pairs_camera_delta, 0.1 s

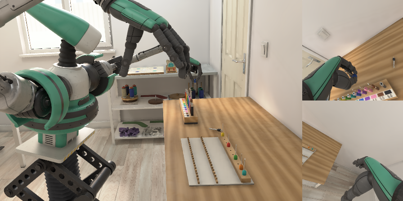R 3 -57 511, 5 96 28, 97 1 -24, 96, tips 15 -12 123, 21 106 124, 4 106 125, -13 107 122, -28 104 102. L 230 -111 1414, 12 95 28, -99 15 -7, 3, tips 15 -38 124, 24 -57 125, 5 -56 125, -11 -42 56, -22 -41 51. Base. Camera 522, -5 -96 -28

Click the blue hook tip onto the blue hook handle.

R: position x=+0 y=+0 z=+0 | L: position x=-12 y=-7 z=+50 rotation rx=-0.4 ry=-6.7 rz=-1.9 grip=-3 thumb thumb_x=+1 thumb_y=-16 thumb_z=-6 index index_x=-2 index_y=+9 index_z=-3 middle middle_x=+0 middle_y=+8 middle_z=-4 ring ring_x=+0 ring_y=+0 ring_z=+0 little little_x=+0 little_y=+0 little_z=+0 | base forward=+0 left=+0 turn_left=+0.0
